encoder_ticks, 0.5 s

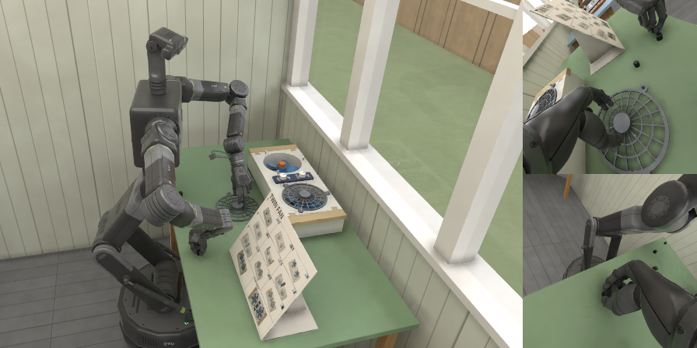R joints 50 86 -97 121 103 -59 -110, 142 -322 817, 0 0 -100, -66 75 -1, 11, tips 15 34 124, 24 59 126, 6 60 125, -10 40 66, -21 39 60. L joints 79 26 -114 118 40 -39 43, 304 -33 858, 0 0 -100, -32 95 0, 58, tips 15 -10 124, 24 -83 125, 6 -83 125, -10 -40 66, -22 -40 59. Torso joints 352. Base. Camera 168 -1621 2006, 12 83 -54, 99 -10 6
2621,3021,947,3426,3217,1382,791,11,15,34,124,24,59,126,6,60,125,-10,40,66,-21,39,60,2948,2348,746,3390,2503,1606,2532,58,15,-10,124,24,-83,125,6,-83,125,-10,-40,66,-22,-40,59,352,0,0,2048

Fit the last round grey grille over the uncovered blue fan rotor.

2625,3027,952,3432,3222,1374,795,0,17,52,118,23,53,122,6,52,122,-10,40,61,-20,40,54,2934,2346,745,3381,2490,1609,2532,57,15,-11,125,24,-83,125,6,-82,125,-10,-40,65,-21,-40,59,352,0,0,2048
